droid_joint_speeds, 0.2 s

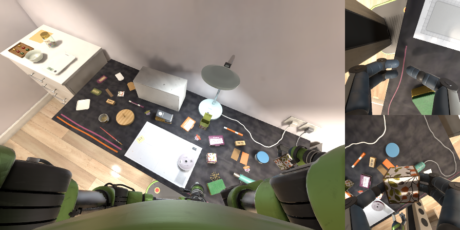R joints 74 -4 116 44 -113 95, 243 -527 266, 2 -3 -100, -89 -46 0, 50, tips 0 -34 133, 12 34 134, -12 34 134. L joints -94 -5 78 -37 -69 -91, 105 -118 32, -8 3 -100, 95 -31 -9, 14, tips 0 16 129, 12 -15 131, -12 -15 130. Torso joints 778. Base. Head 0 62. Camera 95 -2 1015, 47 0 -88, 0 -100 0

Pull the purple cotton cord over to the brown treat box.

[0.00, 0.00, 0.00, 0.00, 0.00, 0.00, 0.72, 0.000, 0.000, 0.000, 0.000, 0.000, 0.000, 0.000, 0.000, 0.000, 0.01, 0.07, -0.22, -0.04, 0.12, 0.09, 0.89, 0.000, 0.000, 0.000, 0.000, 0.000, 0.000, 0.000, 0.000, 0.000, 0.000, 0.000, 0.000, 0.00, 0.00, 0.00]
